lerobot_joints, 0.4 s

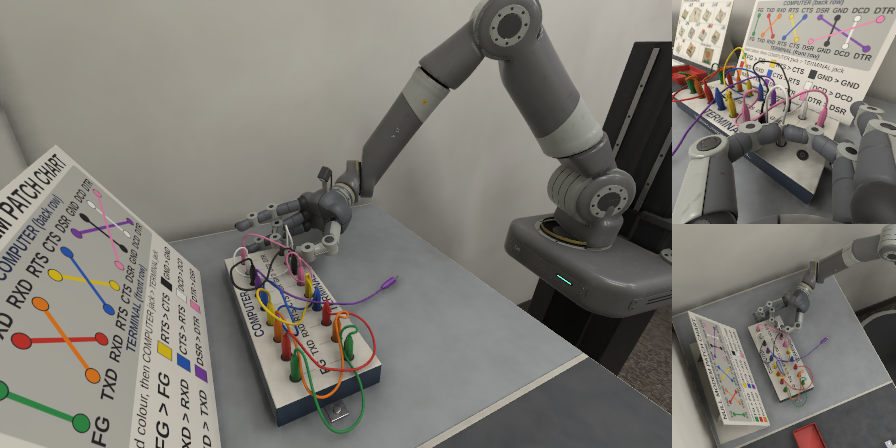R joints 19 34 -10 115 80 87 -84, 696 -47 884, 74 64 -21, 66 -75 3, 3, tips 0 -16 159, 30 95 176, 0 10 160, -30 95 176. Torso joints 571. Base. Camera 766 480 1213, -26 -85 -46, -96 29 1
{"j1.pos": 18.6, "j2.pos": 34.2, "j3.pos": -10.4, "j4.pos": 114.8, "j5.pos": 79.8, "j6.pos": 86.9, "j7.pos": -84.3, "grip.pos": 2, "thumb_x.pos": 0.0, "thumb_y.pos": -15.5, "thumb_z.pos": 158.7, "index_x.pos": 30.3, "index_y.pos": 95.1, "index_z.pos": 176.0, "middle_x.pos": 0.0, "middle_y.pos": 10.3, "middle_z.pos": 160.4, "ring_x.pos": -30.3, "ring_y.pos": 94.7, "ring_z.pos": 176.1, "t1.pos": 570.6, "forward.pos": 0.0, "left.pos": 0.0, "turn_left.pos": 0.0}

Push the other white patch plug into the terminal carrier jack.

{"j1.pos": 18.6, "j2.pos": 33.9, "j3.pos": -10.5, "j4.pos": 115.0, "j5.pos": 79.3, "j6.pos": 86.5, "j7.pos": -83.8, "grip.pos": 10, "thumb_x.pos": 0.0, "thumb_y.pos": -22.6, "thumb_z.pos": 158.7, "index_x.pos": 30.3, "index_y.pos": 99.1, "index_z.pos": 174.1, "middle_x.pos": 0.0, "middle_y.pos": 18.3, "middle_z.pos": 160.5, "ring_x.pos": -30.3, "ring_y.pos": 98.7, "ring_z.pos": 174.1, "t1.pos": 570.5, "forward.pos": 0.0, "left.pos": 0.0, "turn_left.pos": 0.0}
